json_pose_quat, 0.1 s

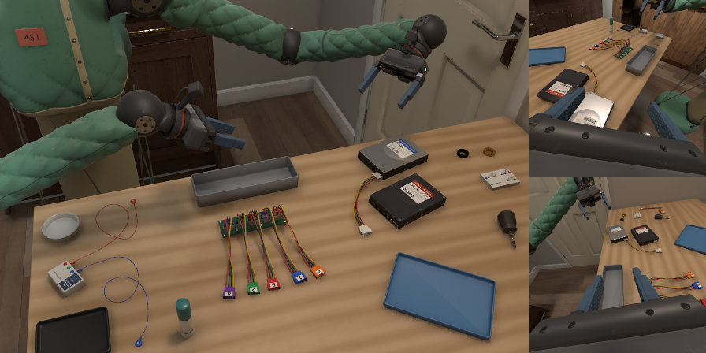R 582 330 199, -2 86 -50, 100 7 7, 51. L 497 744 155, 39 -78 -49, -92 -38 -12, 110. Camera 1407 99 863, -69 25 -67, 34 94 0
{"right": {"position": [0.582, 0.330, 0.199], "rotation": [0.343, -0.578, -0.646, -0.362], "gripper": 0.051}, "left": {"position": [0.497, 0.744, 0.155], "rotation": [0.237, 0.702, -0.503, 0.445], "gripper": 0.110}}

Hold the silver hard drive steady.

{"right": {"position": [0.591, 0.381, 0.182], "rotation": [0.342, -0.578, -0.657, -0.343], "gripper": 0.044}, "left": {"position": [0.508, 0.754, 0.140], "rotation": [0.259, 0.697, -0.525, 0.415]}}
